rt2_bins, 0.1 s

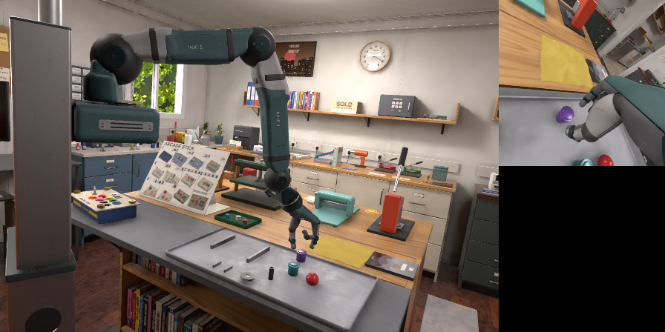R 573 -171 65, 0 0 -100, 94 -34 0, 28, tips 15 17 124, 15 77 126, 7 43 74. Base. Camera -138 -836 452, 58 80 -16, 82 -57 9

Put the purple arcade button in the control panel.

0 129 129 127 133 125 121 180 128 128 128 128 128 128 128 128 128 128 128 128
